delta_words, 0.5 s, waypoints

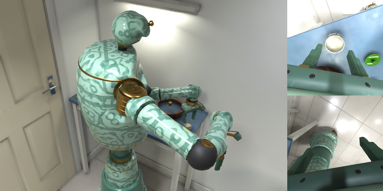R 326 828 761, 0 100 0, 17 0 -99, 110. L 309 969 1205, -1 100 1, -90 0 -45, 59. Base. Camera 1051, 1 55 83, 100 -3 0

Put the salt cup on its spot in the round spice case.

R left 1 L right 1 down 19 near 3 tipright 1 open 7 B500500500
